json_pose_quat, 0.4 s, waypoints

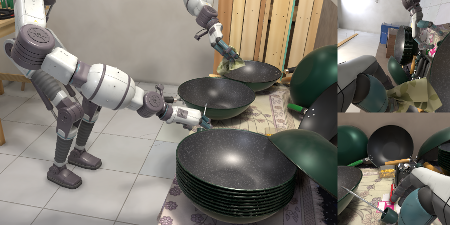R 836 -187 613, 13 61 -78, 98 1 17, 53, tips 21 22 153, 29 96 154, 6 95 155. L 875 101 831, 77 -5 -64, -11 97 -21, 0, tips 18 -49 153, 29 -62 155, 5 -61 155. Base. Camera 1252 -1411 1347, -36 81 -46, 91 42 2
{"right": {"position": [0.836, -0.187, 0.613], "rotation": [0.168, -0.645, -0.689, -0.284], "gripper": 0.053, "thumb": [0.021, 0.022, 0.153], "index": [0.029, 0.096, 0.154], "middle": [0.006, 0.095, 0.155]}, "left": {"position": [0.875, 0.101, 0.831], "rotation": [0.419, -0.096, 0.900, -0.071], "gripper": 0.000, "thumb": [0.018, -0.049, 0.153], "index": [0.029, -0.062, 0.155], "middle": [0.005, -0.061, 0.155]}, "base": [0.000, 0.000, 0.000]}

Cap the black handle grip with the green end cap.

{"right": {"position": [0.839, -0.173, 0.597], "rotation": [0.172, -0.645, -0.688, -0.286], "gripper": 0.045, "thumb": [0.022, 0.025, 0.153], "index": [0.029, 0.092, 0.154], "middle": [0.006, 0.091, 0.155]}, "left": {"position": [0.875, 0.102, 0.831], "thumb": [0.023, -0.069, 0.146], "index": [0.028, -0.048, 0.149], "middle": [0.007, -0.054, 0.151]}}
